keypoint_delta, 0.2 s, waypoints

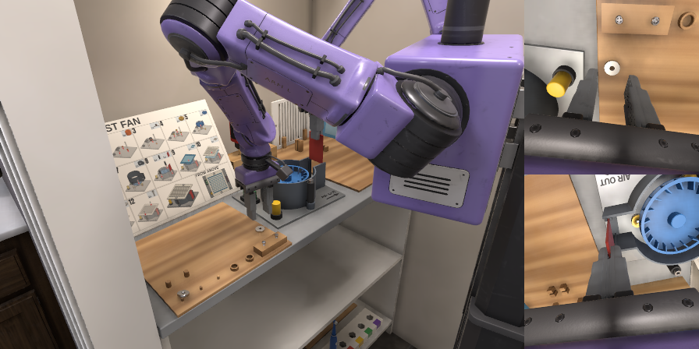R 142 352 975, 0 100 0, -80 0 -60, 2. L -29 454 732, 0 100 0, -84 0 -55, 35. Base. Camera 522, -2 44 90, 100 5 0

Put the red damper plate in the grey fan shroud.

R500503500497499497504499503 L500500500 B500500500
